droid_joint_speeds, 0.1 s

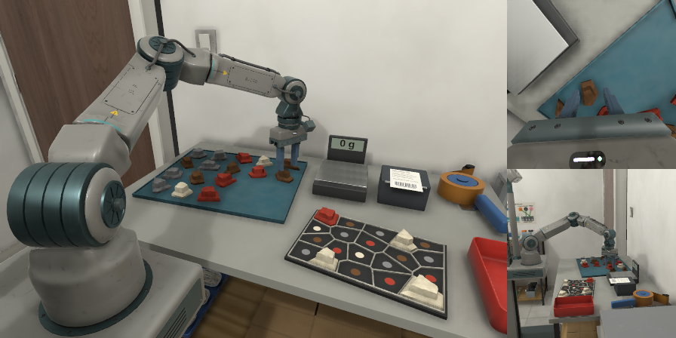R joints -20 65 -66 81 60 73 71, 640 -155 71, 0 0 -100, -84 54 1, 45. Torso joints 525. Base. Camera -179 -363 455, 84 33 -43, 36 -93 -1

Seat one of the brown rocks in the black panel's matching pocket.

[-0.04, 0.15, -0.06, -0.15, 0.13, 0.07, 0.10, 0.59, -0.014, 0.000, 0.000, 0.00]
